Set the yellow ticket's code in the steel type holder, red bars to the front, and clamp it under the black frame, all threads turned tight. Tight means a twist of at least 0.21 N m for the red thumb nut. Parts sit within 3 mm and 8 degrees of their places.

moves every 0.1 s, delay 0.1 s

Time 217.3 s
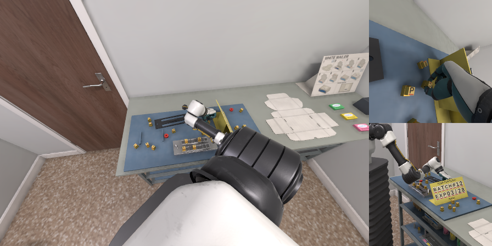C553 R540659378528594481556500583005t515533625i516561625m506543574r490540566l479539559e561612301 E454553

R499498500t501513496i501489497
R499493500500499500500m500500497r500500497
R497487501500498500500m500500497r500500497l501500497
R490477504500492500500i502489496m500500497
R480470508500485500500m500500497r500500497
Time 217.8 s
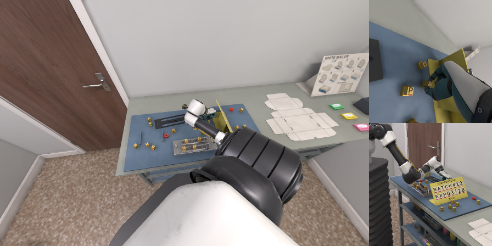C553 R540657378529594481555500583003t515535624i515561625m506544570r490540562l479539556e561611301 E454553

R469469513500475500500m500500497r500500497l500500498
R460475515500467500500
R455484515500461500500m500500497r499501498l500501498
R454492514500457500500
R457497512500455501500
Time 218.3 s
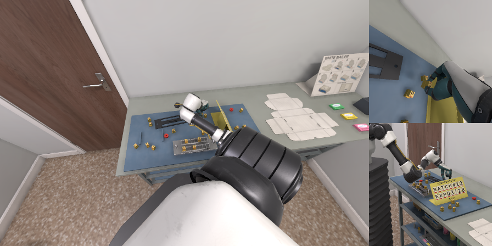C553 R526645385534594494516500599003t515534624i516560625m507544566r491540558l479539553e559611303 E454553

R461499509500455501500m500501498r500501499l500501499
R465499505500455501500
R469499501500455501500
R473498498501454501500r500501499l500501499
R476499495500454501500
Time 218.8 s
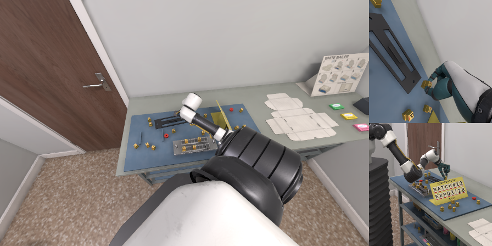C553 R508645390529594518445501584003t515534624i516560625m507545563r490541557l479541551e563609304 E454553

R480499492500454501500
R483499489499454501500r499502499
R488499485499455501500
R492499483499456501500
R496499480500457501500
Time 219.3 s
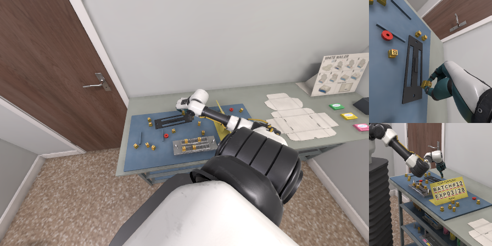C553 R498645387509594533403501523003t515534624i516560625m507545563r490543556l478542551e575595312 E454553

R499499477499457501500
R502499473499456500500
R505498470499455500500
R509498467499454500500
R512498464499454500500
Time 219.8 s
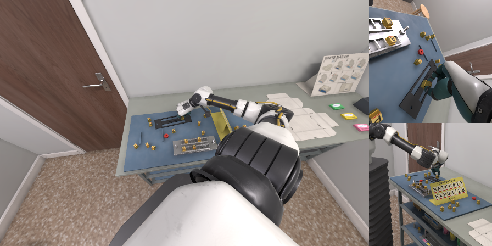C553 R496645376484594531412501453003t515534624i516560625m507545563r490543555l478542551e579580320 E454553

R515498460499454500500
R519498456499454499500
R523498454499454499500
R525498453498456499500
R524499456498462499500
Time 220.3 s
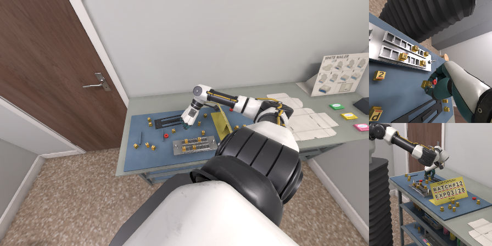C553 R503645356467594513468501405003t515534624i516560625m507545563r490543555l478542551e578579321 E454553

R522499462499469499500
R516499474499479499500
R510500484499488499500
R504503492499495499500
R501506497
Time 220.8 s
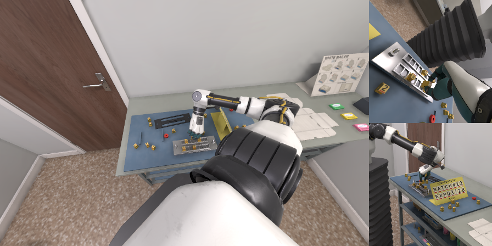C553 R512645341465594496512501401003t515534624i516560625m507545563r490543555l478542551e581576321 E454553

R499505499
hold
hold
hold
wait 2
R500499499
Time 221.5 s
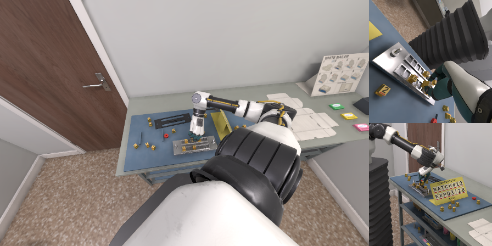C553 R512647340466594495515500401003t515534624i516560625m507545563r490543555l478542551e580579319 E454553

hold
hold
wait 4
R499500501500501500500
R499503502499502500500
R499505502
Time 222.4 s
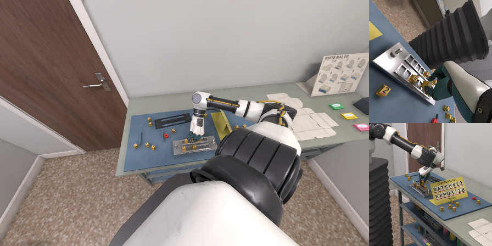C553 R513648340466594495514500401003t515534624i516560625m507545563r490543555l478542551e581579319 E454553

R499507501499501500500
R499507500
R499507500
R499505499
R499503499
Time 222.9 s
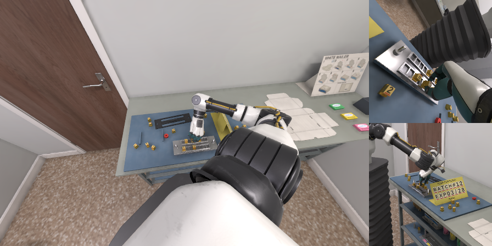C553 R512652341466594494513498401003t515535624i516561625m507545563r490543555l478542551e579585317 E454553

hold
hold
hold
R499500499
R499502499t501508498i501492498
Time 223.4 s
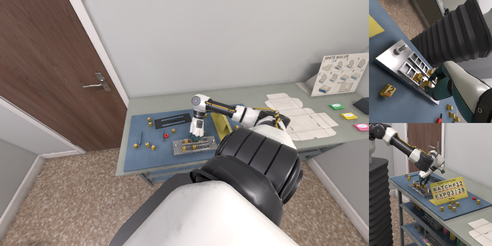C553 R512652341466594494513498401003t515535624i516561625m507545563r490543555l478542551e578586317 E454553

R499502500t500503499i500497499
R499501500t500499500i500501500
Rt500497500i500503500
Rt500495500i500504500
R500494499
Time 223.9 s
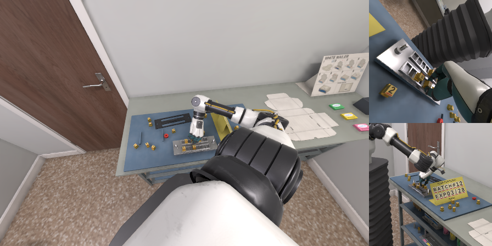C553 R512654341466594494512498401007t515532624i516563625m507545563r490543555l478542551e578588316 E454553

R499490499t500496500m500500502r500499502l500499501
R496485501500502500500t500497500i500501500m500499506r501496503l501498505
R490483505500505499500i500501500m500500506r500499505l500499504
R479486511500510499500r500499504l501498504
R467491517500516498500m499501504r500500506l500499504
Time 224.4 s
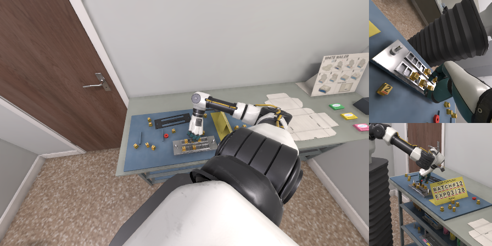C553 R510648342466594496508499400013t515527624i516567625m507544569r490541560l478540555e579583318 E454553

R453497525500523497500m500500502r500499505l501499504
R443498531500529496500t500499500m500500502r500500504
R437499534500532496500m500500502r500500502
R435498535499533495500l500500501
R434498536499534495500i499500500
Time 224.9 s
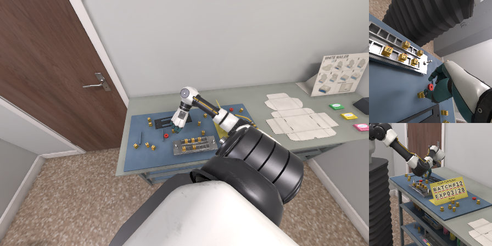C553 R487647356472596508467498406014t514527624i516567625m506545572r490540565l479539559e560601317 E454553

R433498537499534496500m500499501
R434499537499534496500
R435499536498534497500m500499501
R438499534498532497500m500500501
R444501532498529497500
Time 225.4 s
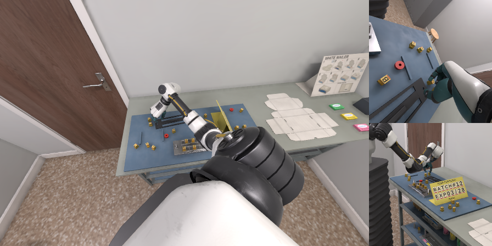C553 R460648372485598515426499433014t514526624i515567625m506544573r490540566l478539560e525609318 E454553

R456507525499523498500
R468513519500518499500
R483514510501511499500
R493511505
R499506501501502500500
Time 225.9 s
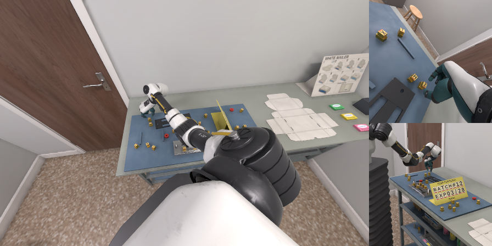C553 R440652384494599515407500464014t514526624i515567625m506544574r490540566l478539560e504604319 E454553

hold
hold
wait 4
R501498498
hold
R501498498
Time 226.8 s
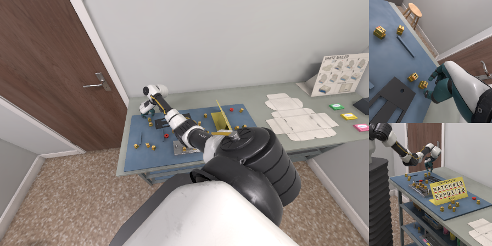C553 R440654384494599516406500465014t514526624i515567625m506544574r490540566l478539560e503604319 E454553

hold
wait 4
R499499498
R498501497
R497505497
R498507498t500504500i500496500
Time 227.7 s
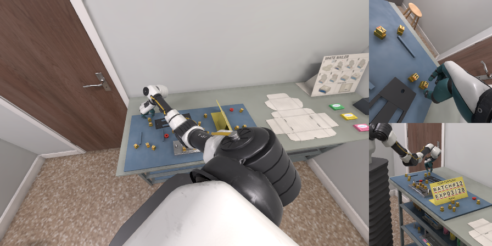C553 R440654384494599516406500465014t514526624i515567625m506544574r490540566l478539560e503604319 E454553

R498507498
R499506498i501496500
R500504498t500503500i500495500
R501502499t500503500i500496500
R500500499t500503500i500496500
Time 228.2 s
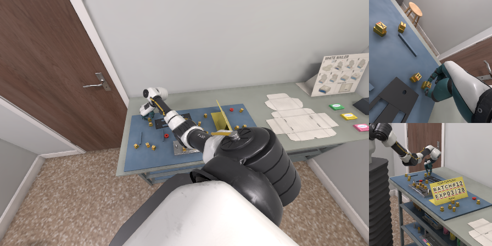C553 R439658383494599516406500465007t515531624i515562625m506544574r490540566l478539560e502604318 E454553

Rt500503500i500499500
Rt501502499i501496499
Rt501507498i501492497m500500498r500500498l501500498
Rt501511496i502487495m500500497r500500497
R501497498i502488496m500500497l501501497
R501493498t501512497m500500497r500500497
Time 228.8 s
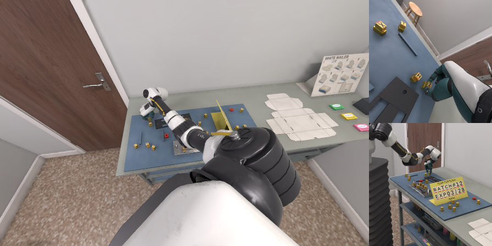C553 R439659384494599516406500465004t515532624i516559625m506544573r490540565l479539559e502604319 E454553

R504487497500502500500m500500497r500500497l501500497
R510476493500507500500m500500497l500500498
R520468488500513500500m500500497r500500497l500500498
R529467481500519500500m500500497l500500498
R536471477500524500500
